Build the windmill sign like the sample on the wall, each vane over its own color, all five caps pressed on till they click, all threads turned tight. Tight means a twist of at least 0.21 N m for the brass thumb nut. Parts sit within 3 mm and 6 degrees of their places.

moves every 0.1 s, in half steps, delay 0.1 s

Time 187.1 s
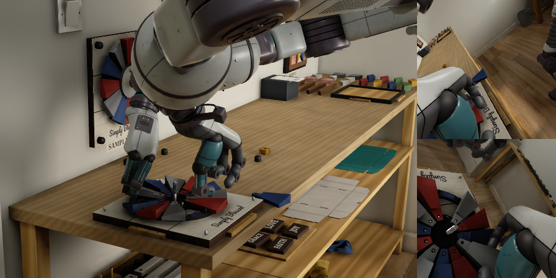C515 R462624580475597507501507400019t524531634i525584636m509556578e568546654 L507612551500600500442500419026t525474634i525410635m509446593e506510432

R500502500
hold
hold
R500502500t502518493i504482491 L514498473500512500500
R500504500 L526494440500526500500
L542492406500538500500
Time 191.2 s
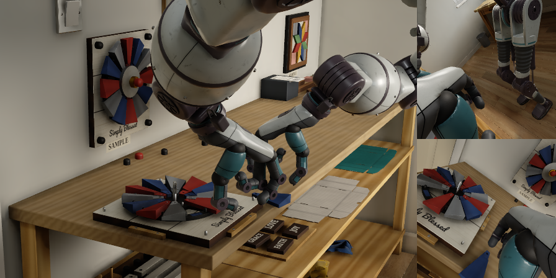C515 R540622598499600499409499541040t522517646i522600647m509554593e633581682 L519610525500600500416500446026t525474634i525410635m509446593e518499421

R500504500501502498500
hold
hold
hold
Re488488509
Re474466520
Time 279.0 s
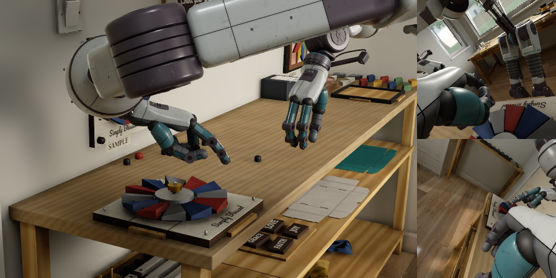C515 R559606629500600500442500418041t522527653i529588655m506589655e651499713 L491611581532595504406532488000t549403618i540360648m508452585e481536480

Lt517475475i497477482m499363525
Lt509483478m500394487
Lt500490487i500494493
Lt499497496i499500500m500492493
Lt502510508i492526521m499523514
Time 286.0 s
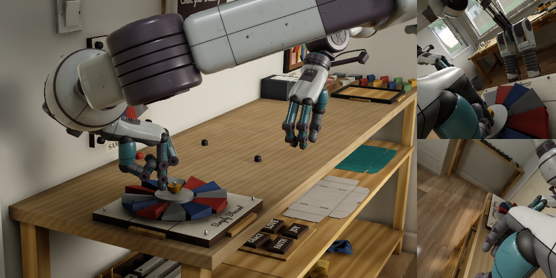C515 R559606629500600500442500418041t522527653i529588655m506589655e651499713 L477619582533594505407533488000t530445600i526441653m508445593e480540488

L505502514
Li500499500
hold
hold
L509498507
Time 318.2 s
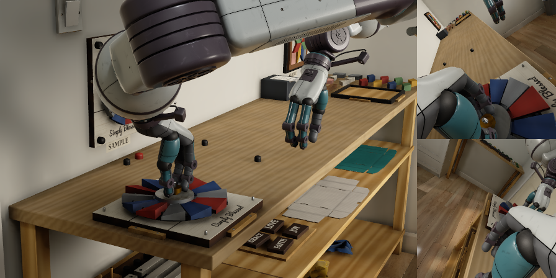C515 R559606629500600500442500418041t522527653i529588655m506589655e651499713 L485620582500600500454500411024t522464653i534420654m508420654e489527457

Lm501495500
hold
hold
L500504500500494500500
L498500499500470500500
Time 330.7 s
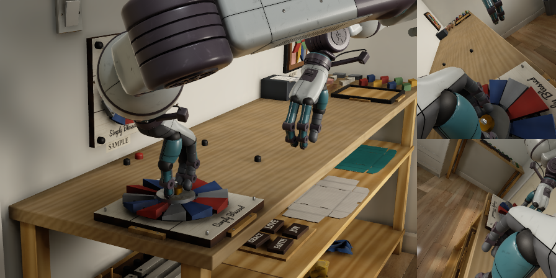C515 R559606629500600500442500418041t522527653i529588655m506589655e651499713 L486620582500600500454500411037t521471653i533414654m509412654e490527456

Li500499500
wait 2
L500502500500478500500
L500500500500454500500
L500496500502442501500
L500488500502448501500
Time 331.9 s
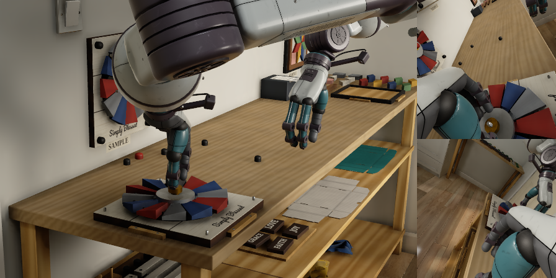C515 R559606629500600500442500418041t522527653i529588655m506589655e651499713 L486615582500600500491500400034t521469653i533415654m509415654e493523450

Lt500497500i500504500m500504500
Lt500497500i500504500m500504500
Lt500497500i500504500m500504500
Lt500497500i500504500m500504500
Lt500497500i500504500m500504500
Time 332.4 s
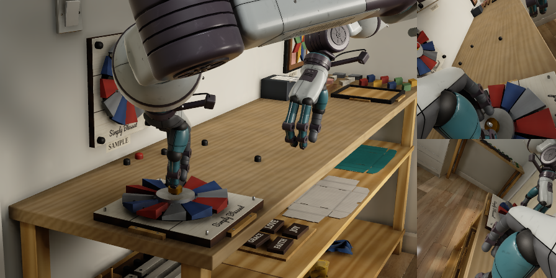C515 R559606629500600500442500418041t522527653i529588655m506589655e651499713 L486615582500600500491500400023t522464653i533421654m509421654e493523450

Lt500497500i500504500m500504500
Lt500496500i500504500m500504500
Li500504500m500504500
Lt500496500i500505500m500504500
Lt500496500i500505500m500504500
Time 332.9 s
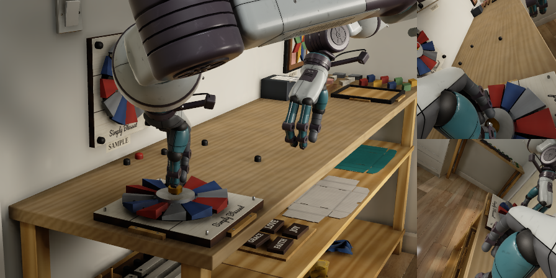C515 R559606629500600500442500418041t522527653i529588655m506589655e651499713 L486615582500600500491500400012t522459653i533427655m509427654e493523450

Li500505500m500504500
Lt499496500i500505500m500504500
Lt499496500i500504500m500504500
Lt500496500i500503500m500504500
Lt500496500
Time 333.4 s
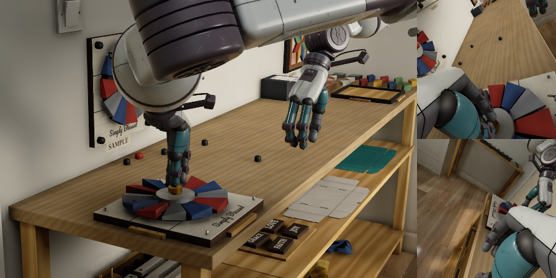C515 R559606629500600500442500418041t522527653i529588655m506589655e651499713 L486615582500600500491500400000t521454653i534435655m509433654e493523450

Lt500496500
Lt500499500i500501500
Lt501495498i499503499m500503499
Lt501488496i498507497m500506497
hold
Lt501499498i500496499m500496499
Lt500515501i501487501m501484502
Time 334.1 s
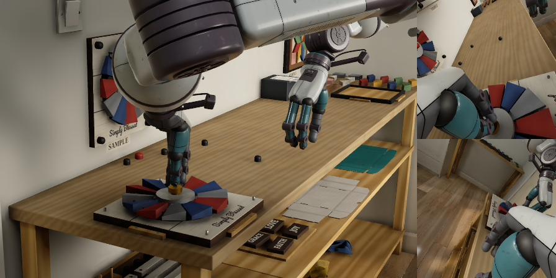C515 R559606629500600500442500418041t522527653i529588655m506589655e651499713 L486615582500600500491500400000t521448652i533437654m509437654e493523450

Lt500521501i501477501m500481501
Lt500520502i500482501m500481501
Li500488500
Lt500505500
hold
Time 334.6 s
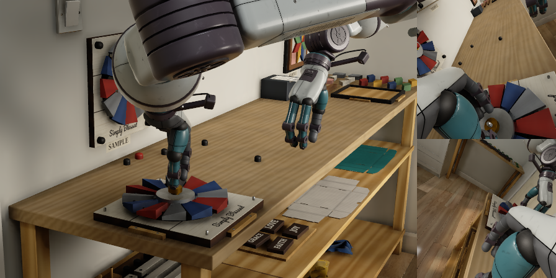C515 R559606629500600500442500418041t522527653i529588655m506589655e651499713 L486615582500600500491500400035t522469654i534415655m509414655e493523450

hold
hold
L500506500
L500520500
L500530500
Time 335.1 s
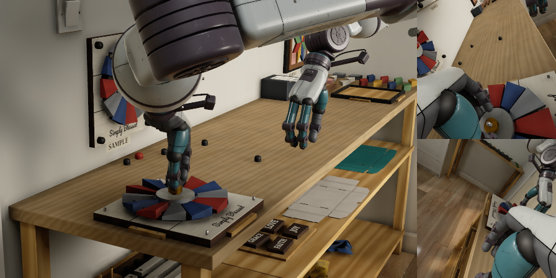C515 R559606629500600500442500418041t522527653i529588655m506589655e651499713 L486615582500600500491500400039t522471653i534413655m509413655e493523450

L499530502
L499522502
hold
hold
Lt500496500i500503500m500503500
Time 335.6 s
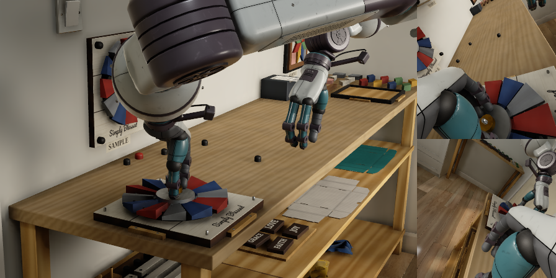C515 R559606629500600500442500418041t522527653i529588655m506589655e651499713 L486620582500600500491500400039t522472653i534413655m509413655e492525451

Lt500493500i500505500m500505500
Li500506500m500505500
L500508497t500494500i500506500m500505500
Lt500494500i500507500m500505500
Lt500494500i500507500m500505500
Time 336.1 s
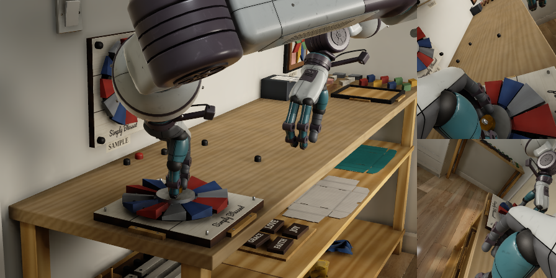C515 R559606629500600500442500418041t522527653i529588655m506589655e651499713 L486620582500600500491500400029t521467654i534417655m509419655e492525451

Lt500494500i499508500m500505500
Lt500493499i499508499m500506499
Lt500492499i499509499m500506499
Li500509499m500506499
Li499508499
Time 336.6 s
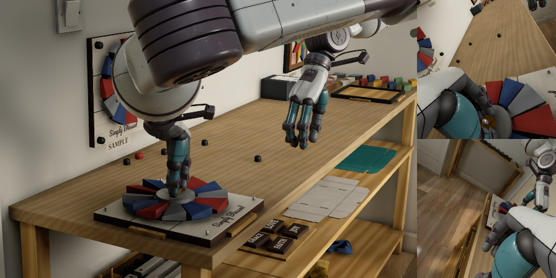C515 R559606629500600500442500418041t522527653i529588655m506589655e651499713 L486620582500600500491500400016t521462654i534425655m509425655e492525451

Lt501497499i499503499m500501499
Lt502489497i498506498m500505498
Lt502482495i498509497m500509497
Lt503478494i497511496m500511496
hold
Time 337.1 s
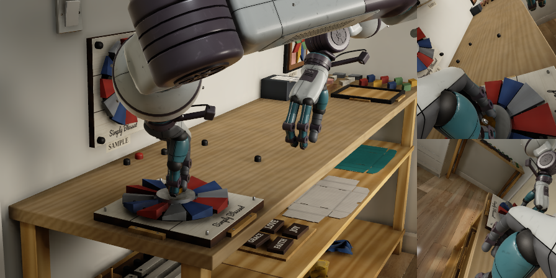C515 R559606628500600500442500418041t522527653i529588655m506589655e651499713 L486620582500600500491500400011t521459653i535429655m509426655e492525451

Lt503481494
hold
hold
hold
hold
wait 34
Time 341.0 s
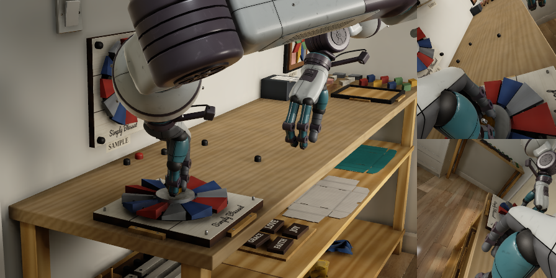C515 R559606629500600500442500418041t522527653i529588655m506589655e651499713 L486620582500600500491500400010t520458653i534429655m509426655e492525451

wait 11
L500508497498518499500t504477493i497512496m499513495
L500508497498538499500t504472489i497515494m499515493
L498508499500550500500t504471489e486506525
L500508500500548500500i496516494m500515493
L502508501498532499500t503472489
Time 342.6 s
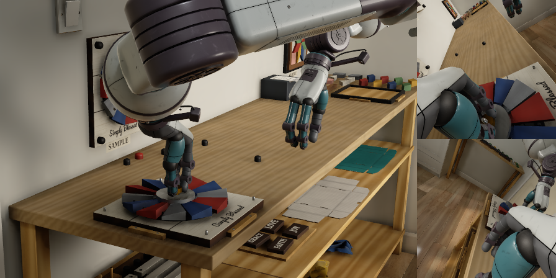C515 R559606629500600500442500418041t522527653i529588655m506589655e651499713 L485620582500600501467501406008t522457653i536429655m508427654e491526453

L503508500
hold
hold
hold
hold
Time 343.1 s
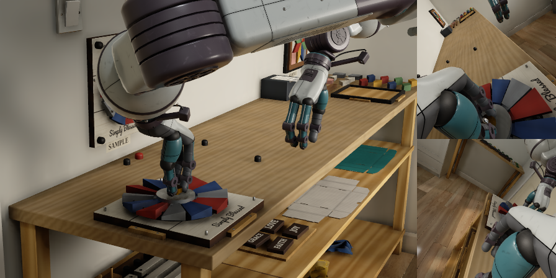C515 R559606629500600500442500418041t522527653i529588655m506589655e651499713 L485620582500600500458500409008t524457653i535428655m508429654e490527456

hold
hold
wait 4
Lt500483495i497509497m500507497
Lt500498500i499500500m500501500
Lt499501500i500498500m501498500
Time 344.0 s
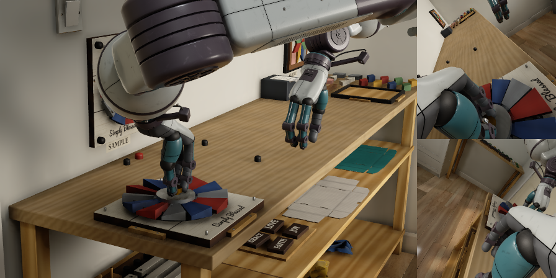C515 R559606629500600500442500418041t522527653i529588655m506589655e651499713 L485620582500600501458501409009t524458653i535428655m508429654e490527456

Lt499501499i500497499m501497500
Lt499502499i499497499m501496500
Lt499502499i499497499m501496500
Lt499504500i499495500m501495500
Lt499506500i499493500m501492500
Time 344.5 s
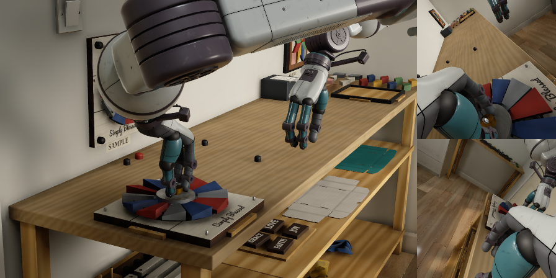C515 R559606629500600500442500418041t522527653i529588655m506589655e651499713 L485620582500600500458500409020t523463653i535422655m508423655e490527456

Lt499508500i499492500m501491500
hold
hold
hold
hold
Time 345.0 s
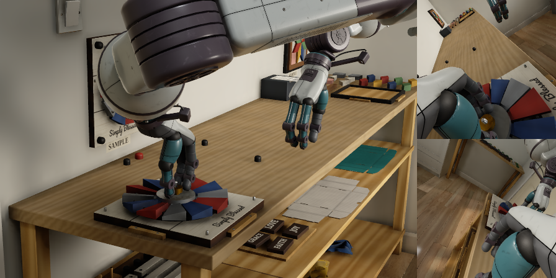C515 R559606629500600500442500418041t522527653i529588655m506589655e651499713 L486620582500600500458500409035t522469653i534415654m509414654e490527456

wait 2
Ri500502500m500499500
Rt500492502i499511502m500491496
Rt499478502i496523502m501474476
Rt500470501i493533499m502467452
Rt501470498i494529496m503477451
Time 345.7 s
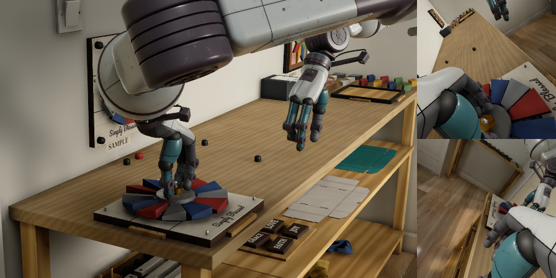C515 R559606629500600500442500418054t521513655i527606657m506568639e651499713 L486620582500600500458500409038t521472653i534413655m509413654e490527456

Rt500479496m502494467
Rm501500485
Ri499502499
Rm500500497
hold
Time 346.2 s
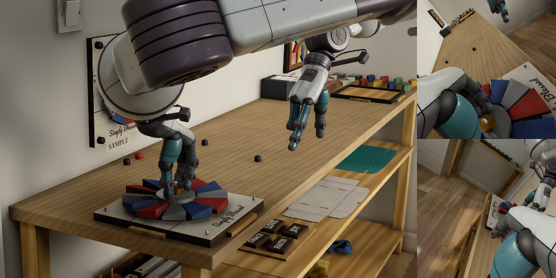C515 R559606629500600500442500418084t521486652i522627653m509554594e651499713 L486620582500600500458500409038t521472653i534413655m509413654e490527456

hold
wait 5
R483504525500510500500t501509502i500496501 L498488499
R465510552500524500500t501513502i500493501e507498501 L494472498
R448514581499536502500t500514501i500491500e510498500 L471458495
R438518596499544502500t500512500i500493499e507500501 L443458486
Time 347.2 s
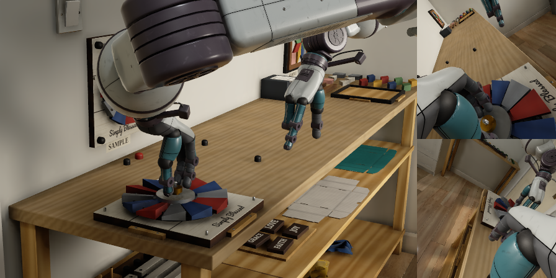C515 R556607633500600500436500423073t522494653i522619656m509555593e652499713 L485618582500600500458500409039t521472653i534413655m509413654e490526455

R432520607499550502500t500510500e504508501 L410474476
R430522610500552503500t500510500i500495499e500512500 L394492474
R427522611500552503500t500511500i500493500e497520500 L403500478
R427520611500552503500t500510500i500491500e493530499 L427500484
R430522610502552501500t500510500i500490500e490540500 L462502491
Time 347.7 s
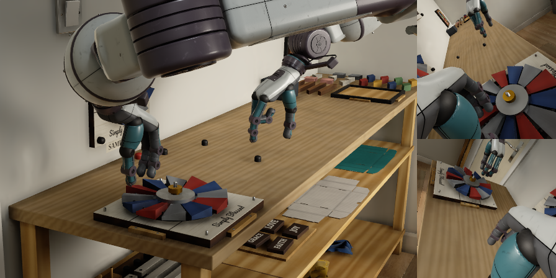C515 R539612659499600499410499456050t522511653i522608655m509555593e652501713 L465612577501600500457501410039t521472653i534413655m509413655e490524455

R432520611503552502500t500509500i500489500e488546499
R430518610502550504500t500509500i500489500e482550497 L500498500
R430520610502552504500t500509500i501489500e475552496
R428522609503552502500t500509500i501489500e468552493
R428524609503552502500t500508500i501494500e459550491
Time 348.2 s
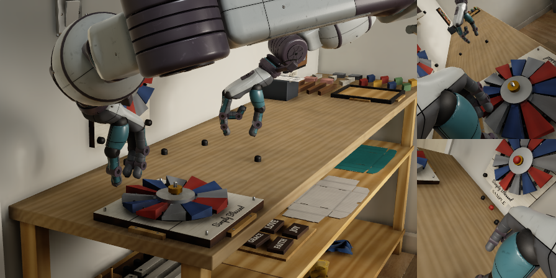C515 R521617687498600499400498499027t522526653i522592655m509555593e647511712 L460612576500600500458500409039t521472653i534413655m509413655e489524456

R428520609503550502500t500503500i500494500e451544488
R433522603503548502500t500499500i500498500e445542486
R445516584503540502500t500504499i500493499m500500499e451534485
R459512559503530502500t500501500i500499500m499500500
R479506534503518502500t500503499i500496499m499500500
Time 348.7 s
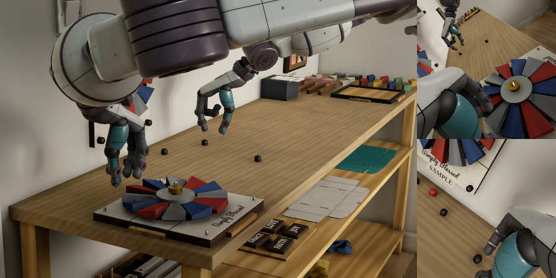C515 R504622712498600500408498539017t522532653i523583655m509555592e635521709 L460612576500600500458500409039t521472653i534413655m509413655e489524456

R491502511t499500500i500502500m500500501
Ri500501500
Rt500499500
hold
hold
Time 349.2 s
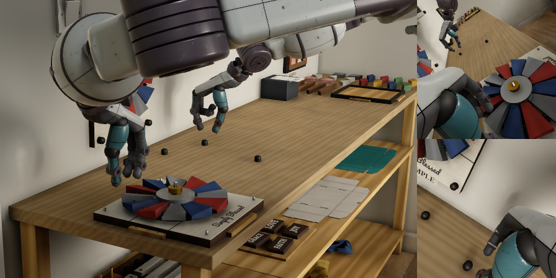C515 R501623717497600502411496546014t521534653i523582655m509555593e632523708 L460612576500600500458500409039t521472653i534413655m509413655e489524456

hold
hold
hold
R498500499
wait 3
R495514486
R491528475
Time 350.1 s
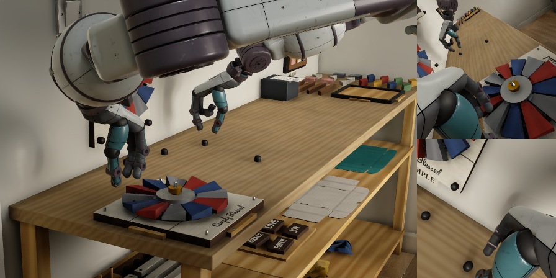C515 R501623716497600502411496546015t521533653i523582655m509555593e632523708 L460612576500600500458500409039t521472653i534413655m509413655e489524456

R491540475498500499500
R493538489
R497526498
hold
hold
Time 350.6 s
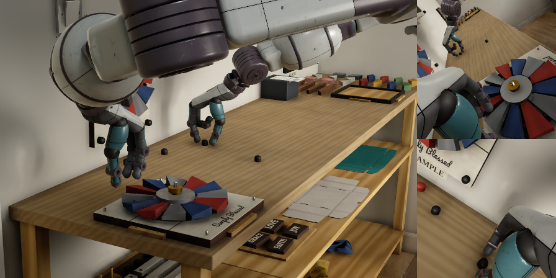C515 R499631713497600501411497546015t521533653i523582655m509555593e629529706 L460612576500600500458500409039t521472653i534413655m509413655e489524456

R501500498t500501500i500499500
Rt500504500i500496500
hold
Rt500504500i500496500
Rt500503500i501496500
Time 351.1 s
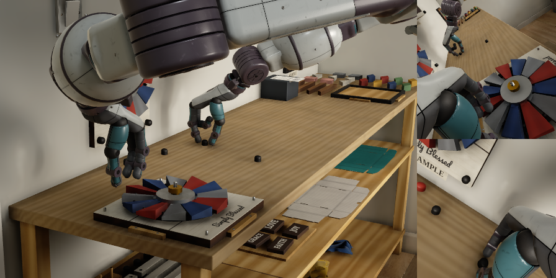C515 R499631712497600501411497546010t521537653i523578655m509555593e629529706 L460612576500600500458500409039t521472653i534413655m509413655e489524456

Rt500503500i501496500
Rt500503500i501496500
Rt500503500i500496500
Rt500500501i499500500
Rt500502499i500498499m500500498
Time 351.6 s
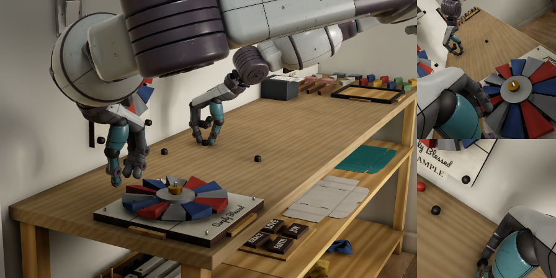C515 R499631712497600501411497546004t522540653i524574655m509555593e629529706 L460612576500600500458500409039t521472653i534413655m509413655e489524456

Rm500500496
Rt500504499i501496499
Rm500500496
Rm500500496
hold
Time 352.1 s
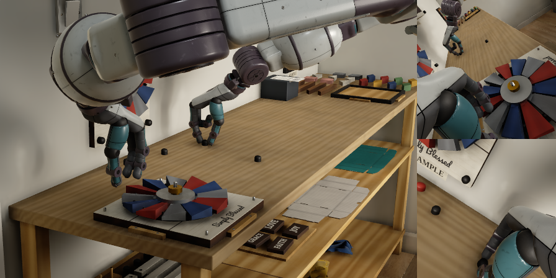C515 R499631712497600501411497546003t521540653i524573655m509555588e629529706 L460612576500600500458500409039t521472653i534413655m509413655e489524456

R500498500e497492500
R500482500e500484503
R498464493e504478505
R491454463e499478504
R482456428e490482500
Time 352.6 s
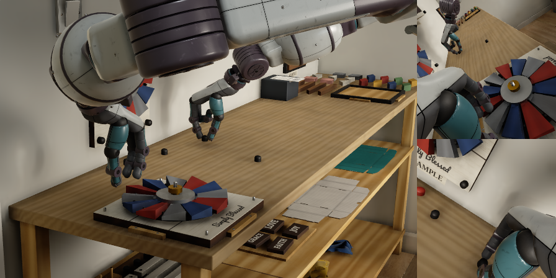C515 R499626711497600501411497546003t521541653i524573655m509555586e630526707 L460612576500600500458500409039t521472653i534413655m509413655e489524456

R473466398e475494493
R469480383e461502488
R468492372e452510483
R468492372e447512480
R468490372e442512473
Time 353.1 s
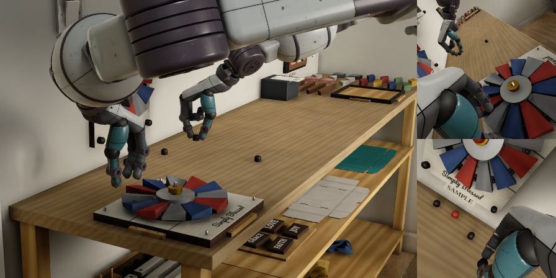C515 R492620684497600501411497546003t521541653i524573655m509555586e623525705 L460612575500600500458500409039t521472653i534413655m509413655e489525456

R469492373e438512469
R469494373e434514467
R468496372e430516463
R467492373e429514458
R467492373e425512453
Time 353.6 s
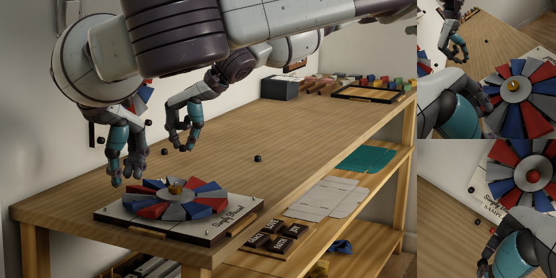C515 R485618652497600502411497546003t521541653i524573655m509555586e607529697 L460612576500600500458500409039t521472653i534413655m509413655e489525456

R470498376498500499500e426516448
R474506384e432522447
R478518414e449524455
R485532448e467526467
R494528478
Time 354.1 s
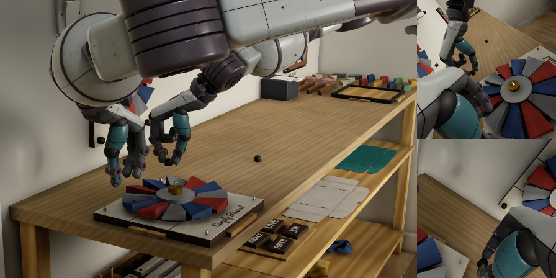C515 R478620624498600501411498546003t521541653i524573655m509555586e590533685 L460612575500600500458500409039t521472653i534413655m509413655e489524456

hold
hold
hold
R494502488
R486504476
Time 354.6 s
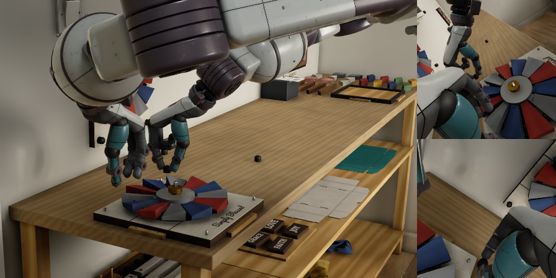C515 R478622623498600501411498546003t521541653i524573655m509555586e588535683 L460612576500600500458500409039t521472653i534413655m509413655e489525456

R482508474t502503499
R486510479
R493508489
hold
R500504500
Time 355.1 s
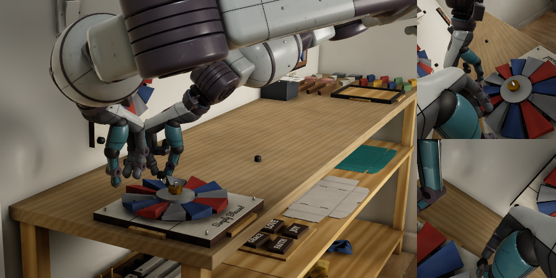C515 R475624618498600501411498546003t522540653i524573655m509555586e585538679 L460612575500600500458500409039t521472653i534413655m509413655e489525456

R501506498
R501508498
R500506500t499502500
Rt499502500e498496499
R500504500
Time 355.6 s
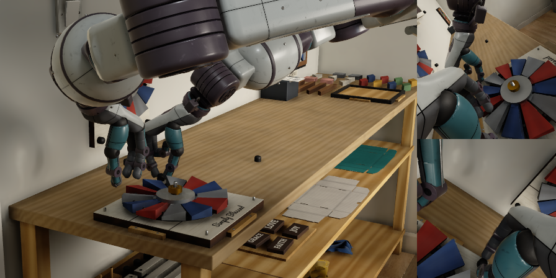C515 R475625618498600501411498546002t522541653i525573655m509555586e585539678 L460612576500600500458500409039t521472653i534413655m509413655e489525456

hold
hold
hold
Rt501503499
hold
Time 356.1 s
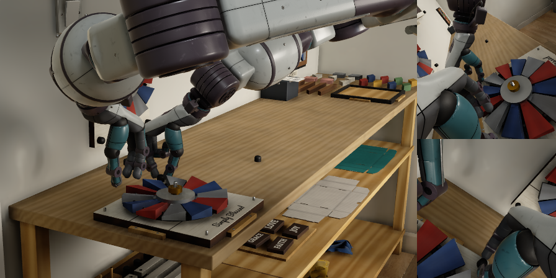C515 R475625618498600501411498546003t521541653i524573655m509555586e585538678 L460612576500600500458500409039t521472653i534413655m509413655e489524456

R500502500
Rt500502500
Rt500501500i500499500
Rt500499500i500501500
hold
